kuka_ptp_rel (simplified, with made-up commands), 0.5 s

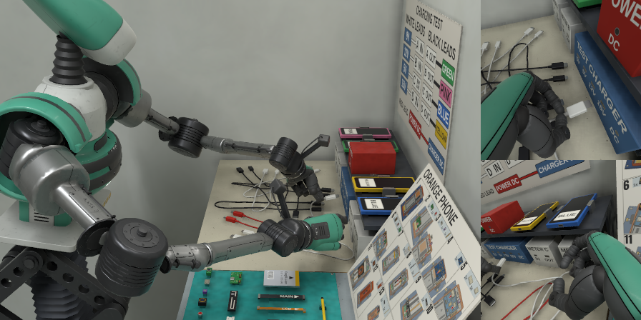R joints 70 41 -85 90 -101 5 -128, 585 25 81, -1 86 -51, 98 10 15, 6, tips 17 31 106, 18 62 108, 6 43 74, -10 40 66, -21 39 60. L joints 49 35 -49 93 9 -102 138, 598 271 29, 50 -4 -87, 6 -99 8, 0, tips 17 -38 107, 19 -53 109, 6 -45 62, -10 -43 55, -22 -42 50. Torso joints 231. Base. Camera 504 -1185 714, -8 93 -36, 100 8 -2

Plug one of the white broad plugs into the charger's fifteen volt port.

R: PTP_REL {A1 -0.11, A2 -0.01, A3 0.16, A4 0.05, A5 -0.24, A6 0.10, A7 0.14}
R: GRIP(6.6)
L: PTP_REL {A1 2.88, A2 -3.05, A3 0.20, A4 -5.41, A5 1.51, A6 -0.60, A7 -3.10}
L: SET_little({little_x -0.3, little_y -0.1, little_z 1.2})
